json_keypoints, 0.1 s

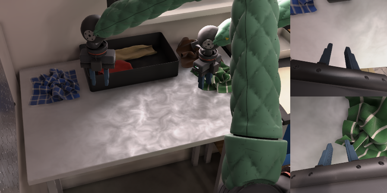R 738 187 34, 1 -2 -100, 60 -80 2, 33. L 649 585 144, 0 0 -100, -14 -99 0, 33. Camera -356 519 943, 75 -7 -66, -9 -100 0
{"right": {"points": [737.3, 189.5, 153.9, 722.5, 208.5, 33.4, 754.5, 166.0, 34.5]}, "left": {"points": [648.8, 584.7, 263.6, 645.2, 558.7, 143.5, 652.6, 611.4, 143.7]}}

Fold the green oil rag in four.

{"right": {"points": [737.5, 188.9, 141.5, 722.7, 208.3, 21.0, 754.1, 165.3, 22.0]}, "left": {"points": [648.8, 584.5, 263.7, 645.1, 558.6, 143.7, 652.6, 611.2, 143.8]}}
